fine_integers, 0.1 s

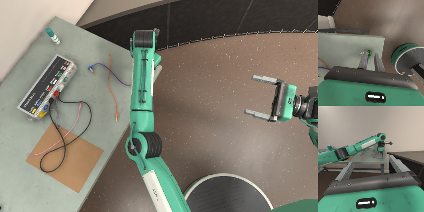R 509 -68 246, 56 82 -7, 83 -56 4, 110. L 812 206 32, -1 -1 -100, -79 -62 1, 21. Camera 340 288 959, 30 -8 -95, -29 -96 -1
50947,-6845,24597,-16933,-9437,-16142,11000,81222,20605,3248,28131,-13699,-36,2099

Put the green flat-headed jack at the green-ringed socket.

50937,-6851,24602,-16926,-9448,-16150,11000,81747,21091,2640,28155,-13713,-13,2100
